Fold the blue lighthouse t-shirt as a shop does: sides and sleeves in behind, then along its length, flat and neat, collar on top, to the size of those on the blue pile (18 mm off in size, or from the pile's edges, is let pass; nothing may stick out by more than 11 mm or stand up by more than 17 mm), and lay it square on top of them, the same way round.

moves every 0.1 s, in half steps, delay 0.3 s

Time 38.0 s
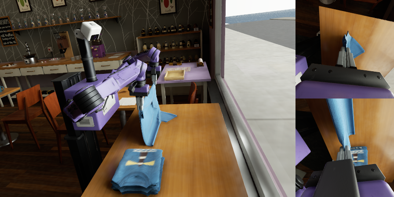C521 R479607493491600502597509479005e440560421 L501607599491600502598509480004e454574661

R460530508 L460530508501500504500
R462530506501498504500e497516491 L463530508501500504500
R466526505e500516494 L467526506
R472522505 L472522505
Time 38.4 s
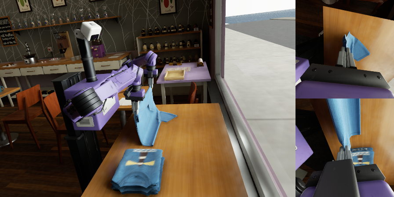C521 R471614495489599502597511479005e438562419 L493614601489599502597511480004e450584664

R480514505500500503500 L479514504500500503500
R486510503 L484510504
R493506501
L496502501501500501500
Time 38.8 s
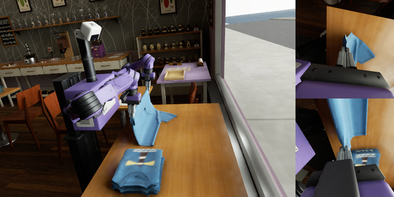C521 R466618496487599503597513480005e438564418 L488618602488599503597513480004e448589665

L500500500
L500500500
hold
hold
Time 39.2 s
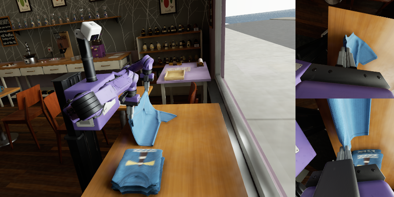C521 R464619496486599502597514480005e438564418 L486619602487599502597514480004e447592666

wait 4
L501500499
R503500500501500501500 L504500499
R507500499501500504500 L509500497500500503500
R511500497 L511500497501500504500
R517500495500500506500 L517500498501500507500
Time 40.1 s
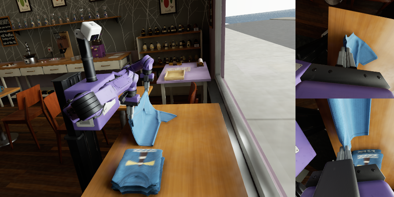C521 R464619496486599502597514480005e438564418 L486619602486599503597514480004e448591666

R520502495501500507500 L521502496501500507500
R526502495503500509500 L524502496501500507500
R527504494503500509500 L527502494503500509500
R527504494503500509500 L527504494503500509500
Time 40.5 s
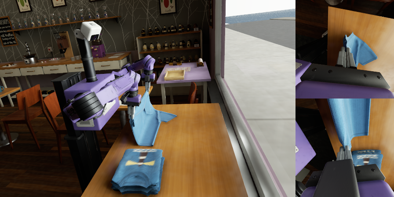C521 R466619496484599503597516480005e439565418 L488619602484599503597516480004e449588665

R527504494501500510500 L527504494501500510500
R526506495501500510500 L526506495501500510500e523472486
R526506495501500510500 L526506495503498509500e526480486
R524508496503500509500 L526508495503498509500e526476484
